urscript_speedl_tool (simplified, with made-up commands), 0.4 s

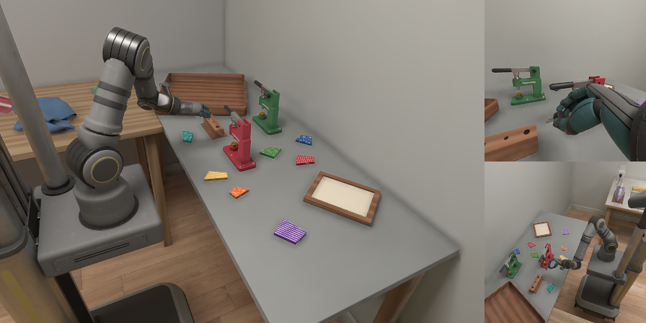R -128 532 1037, 35 70 62, 93 -19 -31, 10, tips 12 26 104, 20 49 105, 6 50 105. Base. Camera 1473, 2 58 81, 100 -3 0

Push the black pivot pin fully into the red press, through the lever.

speedl(in_tool([-0.044, 0.058, -0.050, -0.33, 0.45, 0.46]), a=5)
rq_move(255)
set_thumb([0.000, 0.000, 0.000])
set_index([0.000, 0.000, 0.000])
set_middle([0.000, 0.000, 0.000])
set_base([0.000, 0.000, 0.000])
